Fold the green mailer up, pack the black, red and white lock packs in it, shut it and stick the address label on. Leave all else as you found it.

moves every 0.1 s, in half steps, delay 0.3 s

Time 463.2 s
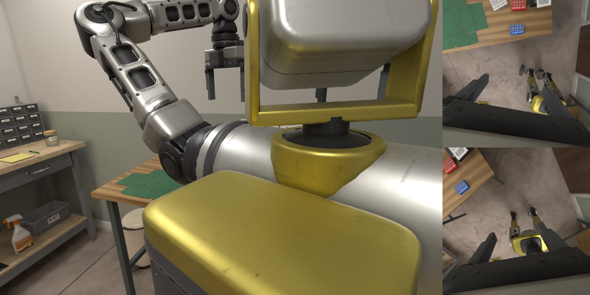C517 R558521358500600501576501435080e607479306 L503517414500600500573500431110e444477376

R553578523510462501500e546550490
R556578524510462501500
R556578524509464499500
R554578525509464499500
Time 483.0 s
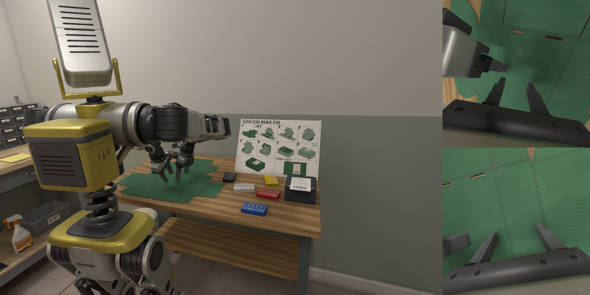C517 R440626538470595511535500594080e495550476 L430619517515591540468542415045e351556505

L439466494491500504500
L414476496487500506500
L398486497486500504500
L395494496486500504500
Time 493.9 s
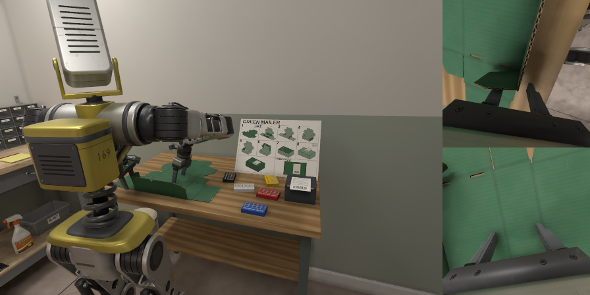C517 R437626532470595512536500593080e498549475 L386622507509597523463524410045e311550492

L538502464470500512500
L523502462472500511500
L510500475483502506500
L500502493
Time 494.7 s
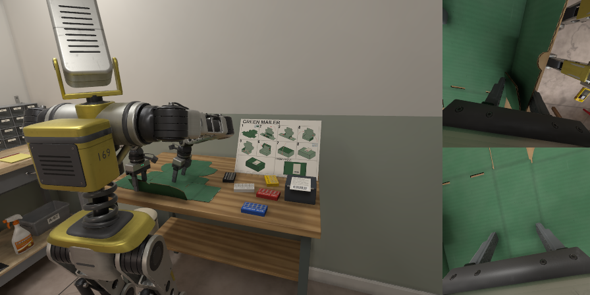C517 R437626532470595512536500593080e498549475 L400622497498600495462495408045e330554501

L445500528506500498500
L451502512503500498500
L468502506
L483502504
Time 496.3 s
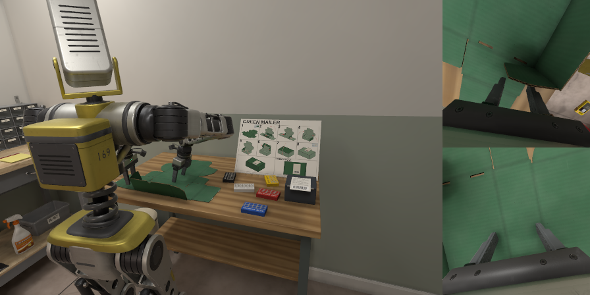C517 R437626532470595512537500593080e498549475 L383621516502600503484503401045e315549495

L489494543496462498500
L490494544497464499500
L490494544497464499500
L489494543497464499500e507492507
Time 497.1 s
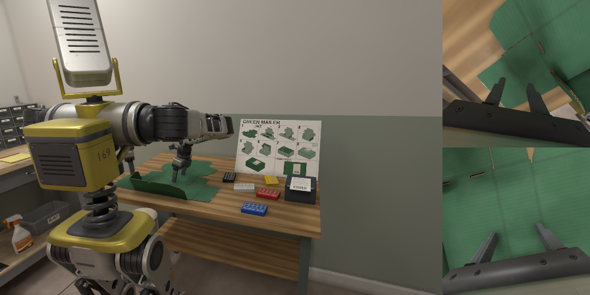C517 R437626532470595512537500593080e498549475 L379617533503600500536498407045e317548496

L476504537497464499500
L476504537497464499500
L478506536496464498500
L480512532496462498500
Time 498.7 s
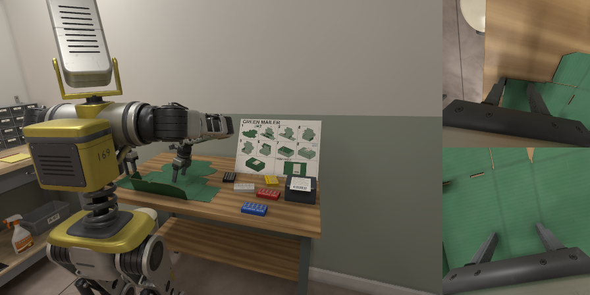C517 R437626532470595512536500593080e498549475 L370627550509600496592490462046e322552498

L520464494485502465500
L528462492491502475500
L536462489
L533464488
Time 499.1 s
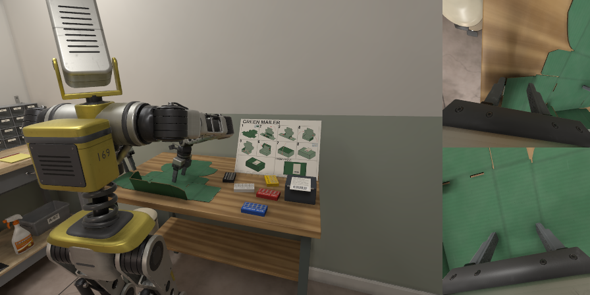C517 R437626532471595512536500593080e498549475 L370620549532594487587466465046e319553496

L531466489
L535474487e502486506
L536478489
L518466495504500509500
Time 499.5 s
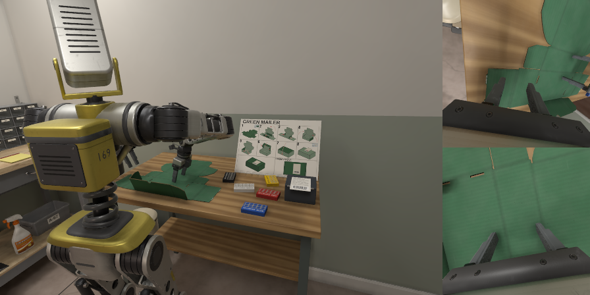C517 R437626532470595512536500593080e498549475 L377612547539591484584458465045e318552496

L502452503507500522500
L515462512510500527500
L540484517511500528500
L545514521510500527500
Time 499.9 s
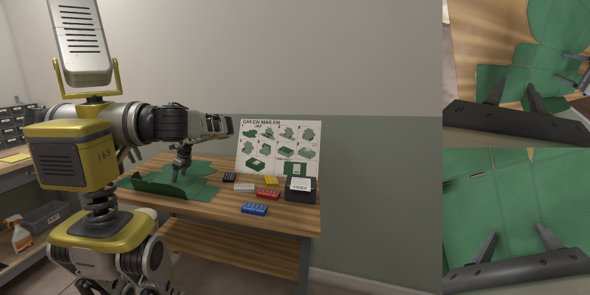C517 R437626532470595512536500593080e498549475 L382604545534593486586463464045e318548497

L536536522508500523500
L522536516506500517500
L514520510505500508500
L506508506
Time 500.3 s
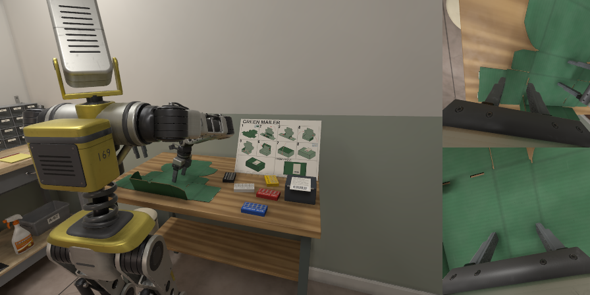C517 R437626532470595512536500593080e498549475 L390603548514599494591484462045e327544502

L502504503
hold
hold
hold
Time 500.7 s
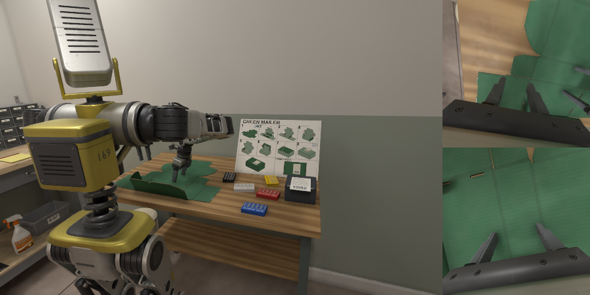C517 R437626532470595512536500593080e498549475 L392606550508600497592491462045e333545505

L460518504499500503500
L422534507
L407542507e444504476
L413544506501500502500
L433560507502500503500
L457576506500500504500
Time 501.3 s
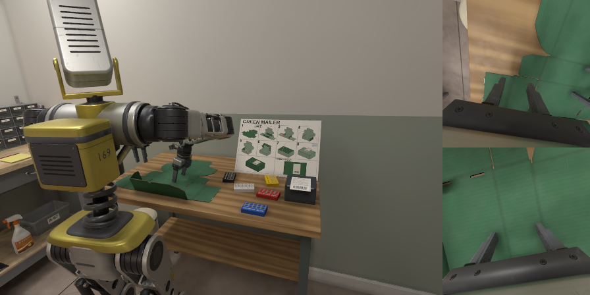C517 R437626532470595512536500593080e498549475 L384610550507600497592492462045e329546503

L479564504
L497540502
L506518501
L507508500
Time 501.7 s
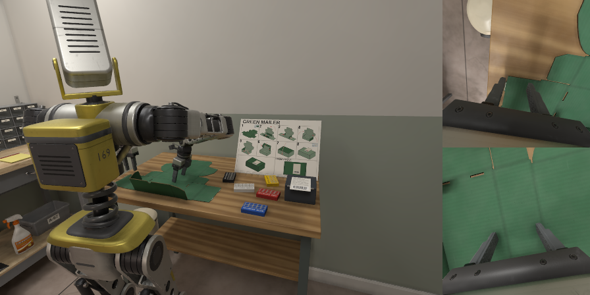C517 R437626532470595512536500593080e498549475 L369623551505600497592494462045e322550499

L512504497
L517504494500500500500
L514504496
hold
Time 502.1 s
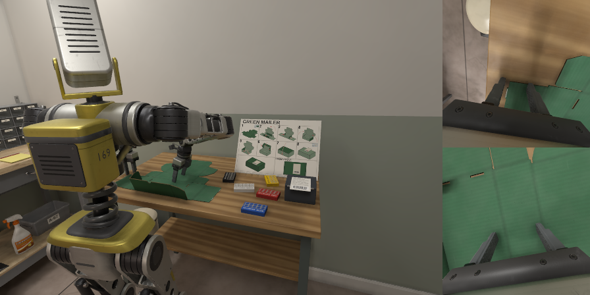C517 R437626532470595512536500593080e498549475 L369628551505600498592495462045e324552499

hold
L504496500496500493500
L504490500493500485500
L503486501490500478500
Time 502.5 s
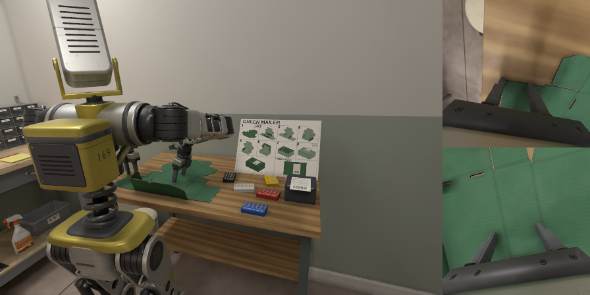C517 R437626532470595512536500593080e498549475 L371628550505600498592495462045e324552499

L503482501490500473500
L506478501489500472500
L506478501487500473500
L506486501493500481500
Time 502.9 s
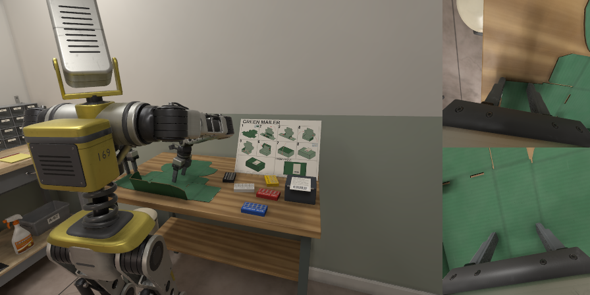C517 R437626532470595512536500593080e498549475 L371626550514599494591485462046e322553498

hold
hold
hold
hold
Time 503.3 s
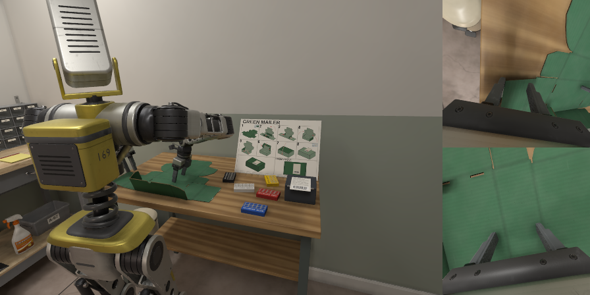C517 R437626532470595512536500593080e498549475 L371622550531594487587467464046e320553496

L511486498495500492500
L516470495491500482500
L523464492e493488500
L531466489e495482503
L539466487498502497500
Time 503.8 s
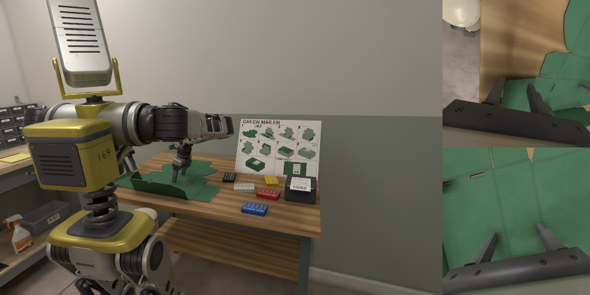C517 R437626532470595512536500593080e498549475 L371621550532594487587466464046e320553496

L544472484
L550480482
L550484482499500498500
L530472491503500508500
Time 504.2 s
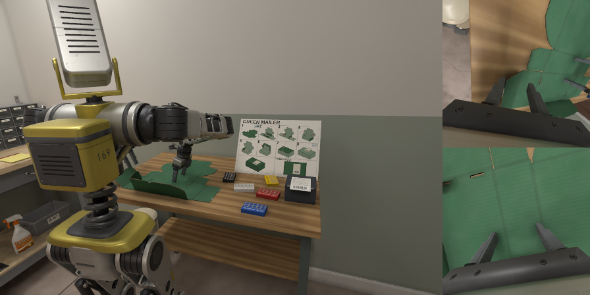C517 R437626532471595512536500593080e498549475 L375612549538591484585459465046e318550496

L508460502507500519500
L516462511511500524500
L537484517510500527500
L543516520510500527500
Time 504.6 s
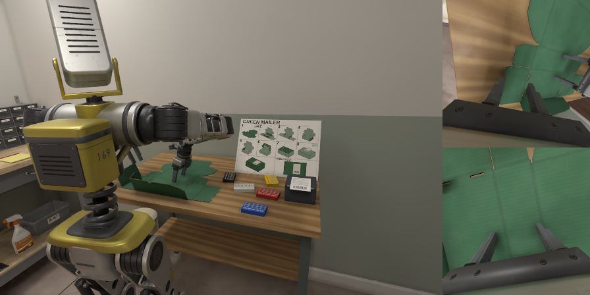C517 R437626532470595512536500593080e498549475 L383606545535592485586462465045e319548498

L536536520511500524500
L521532515508500516500
L511518510504500509500
L505510504
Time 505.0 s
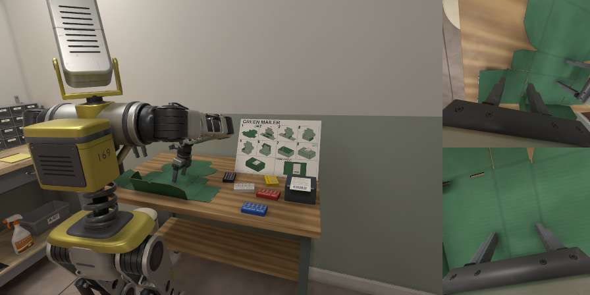C517 R437626532470595512536500593080e498549475 L389602548516598493591482463045e328544503

hold
hold
hold
L502536503501500502500
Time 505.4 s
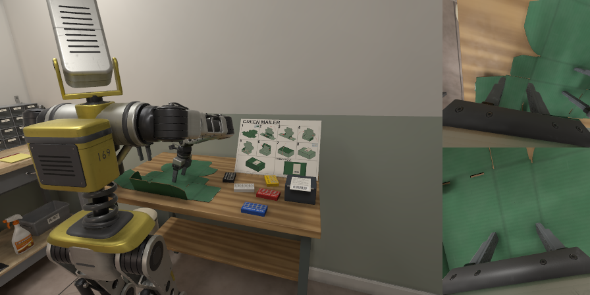C517 R437626532470595512536500593080e498549475 L393607550508600497592492462045e334545505

L504572502502500506500
L504586500e523530499
L504578502
L501560502
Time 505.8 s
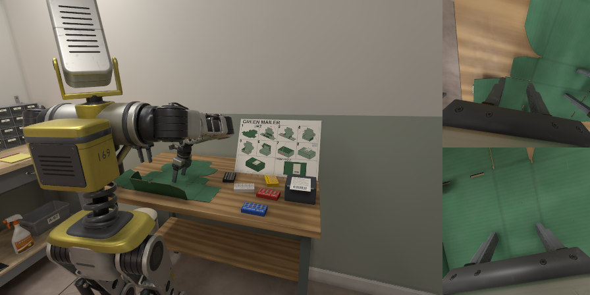C517 R437626532470595512536500593080e498549475 L393609550507600497592492462045e335546505

L503542501
L503520501
L506506498
L514504496
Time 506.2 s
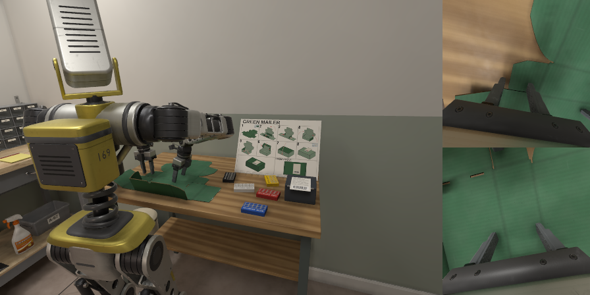C517 R437626532470595512536500593080e498549475 L394627550505600497592494462045e339553504

L519504493
L516504495499502498500
L508502497498502497500
L508496497495500489500
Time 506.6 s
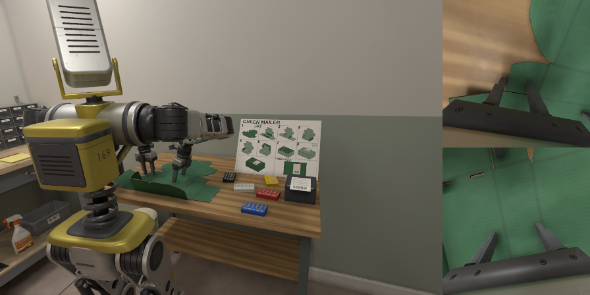C517 R437626532470595512536500593080e498549475 L395628549505600498592495462045e341554504

L506490498492500484500
L507486500490502478500
L507482500490500473500
L509480499489500472500
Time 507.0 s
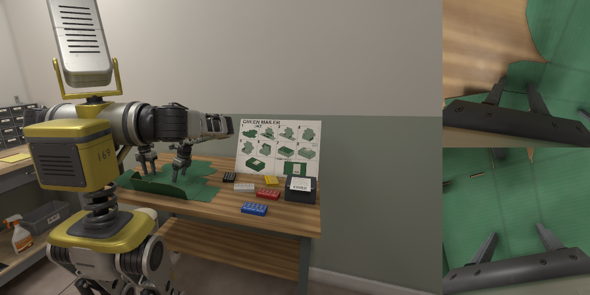C517 R437626532470595512536500593080e498549475 L396627549509599496592490462046e340554504

L511478498487500473500
L512474497488502474500
L516470495490502478500
L523466492495500484500
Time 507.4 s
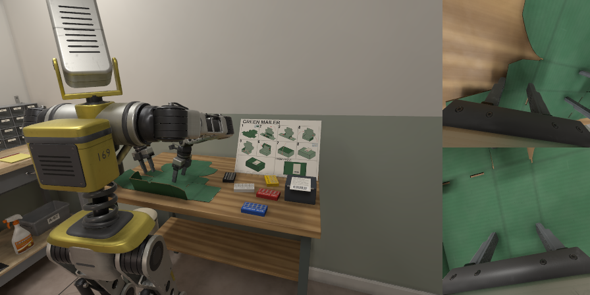C517 R437626532471595512536500593080e498549475 L396623549527596489589471464046e335555502

L531466489
L544466484e508486509
L555470479e514484510
L565482475
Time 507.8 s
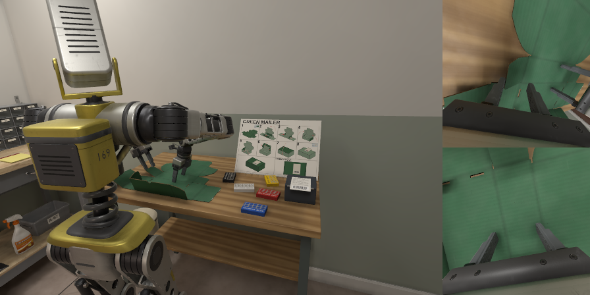C517 R437626532471595512536500593080e498549475 L398616548538591485584459465046e332555501

L568500473
L565524475
L555544479
L540556484
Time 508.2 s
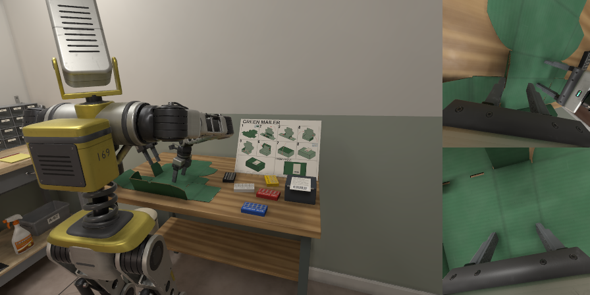C517 R437626532470595512536500593080e498549475 L408608544538591485584459465045e334551503

L531540489
L521536491
L514532496
L509526499
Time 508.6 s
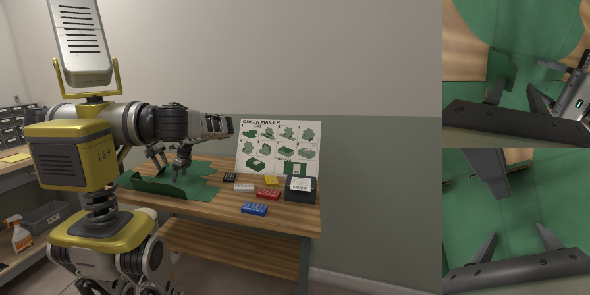C517 R437626532470595512536500593080e498549475 L419616539539591484584458465045e342555504

L506518501
L503510501
L501500502499500503500
L494476502504500509500
